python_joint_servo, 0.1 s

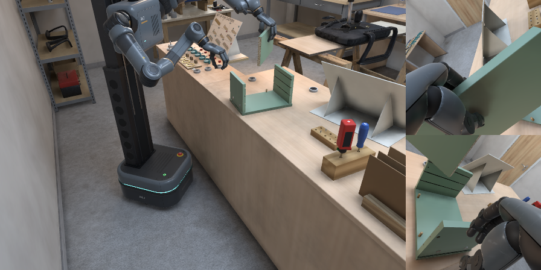R joints 41 27 -60 120 6 -99 75, 509 22 223, 13 0 -99, 99 -1 13, 30, tips 17 24 123, 26 70 124, 6 70 124, -15 71 121. L joints 95 73 -100 96 79 -43 45, 700 260 308, 0 0 -100, -99 12 0, 9, tips 17 -34 123, 25 -60 124, 6 -59 124, -14 -59 121. Torso joints 685. Base. Camera 1067 -1478 814, -35 77 -54, 92 38 -6
right.servo_j([0.709, 0.468, -1.051, 2.095, 0.104, -1.722, 1.310])
right.gripper.move(0.030)
right.move_thumb(0.017, 0.024, 0.123)
right.move_index(0.026, 0.070, 0.124)
right.move_middle(0.006, 0.070, 0.124)
right.move_ring(-0.015, 0.071, 0.121)
left.servo_j([1.663, 1.271, -1.747, 1.675, 1.386, -0.754, 0.784])
left.gripper.move(0.009)
left.move_thumb(0.017, -0.034, 0.123)
left.move_index(0.025, -0.060, 0.124)
left.move_middle(0.006, -0.059, 0.124)
left.move_ring(-0.014, -0.059, 0.121)
torso.move(0.685)
base.move(0.000, 0.000, 0.000)

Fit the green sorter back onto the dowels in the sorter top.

right.servo_j([0.751, 0.384, -1.111, 2.015, 0.086, -1.720, 1.347])
right.move_index(0.025, 0.070, 0.124)
right.move_middle(0.006, 0.071, 0.124)
left.servo_j([1.666, 1.199, -1.706, 1.690, 1.428, -0.741, 0.686])
left.gripper.move(0.000)
left.move_thumb(0.024, -0.077, 0.097)
left.move_index(0.023, -0.033, 0.110)
left.move_middle(0.006, -0.046, 0.117)
left.move_ring(-0.013, -0.051, 0.118)
